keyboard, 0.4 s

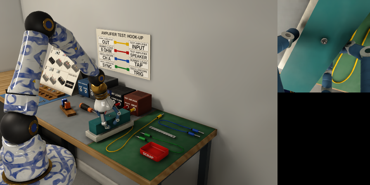R -147 574 1117, 15 97 17, 73 0 -68, 57, tips 0 -54 146, 16 22 142, -19 21 143. Base. Camera 631, 0 35 94, 100 1 0

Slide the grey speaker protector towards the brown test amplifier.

> r2 z23 thumb 0 5 0 index 13 -1 2 middle -11 -1 2
